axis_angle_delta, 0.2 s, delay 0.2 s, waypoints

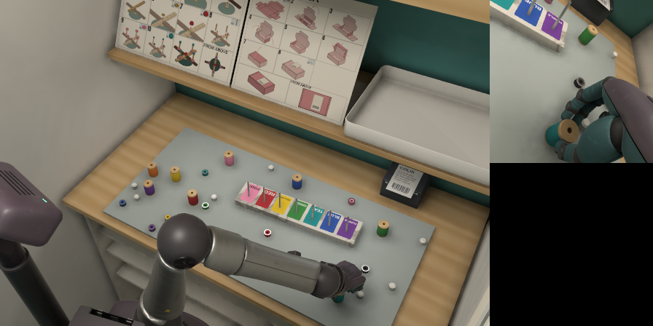R 315 -382 54, 0 0 -100, 91 -41 0, 25, tips 15 26 125, 24 65 126, 6 66 125, -10 40 65, -22 39 59. Base. Camera -416 -421 1277, 65 24 -72, 31 -95 -4

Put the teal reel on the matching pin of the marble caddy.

position: 3.1 1.7 2.4; rotation: 0.58 0.57 -0.58 0.3; gripper: 0.8; thumb: 0.1 1.6 -0.4; index: -0.1 -0.8 -0.2; middle: 0.0 -0.8 -0.2; ring: 0.0 0.0 -0.4; little: 0.1 0.1 -0.3
base: 0.0 0.1 0.0
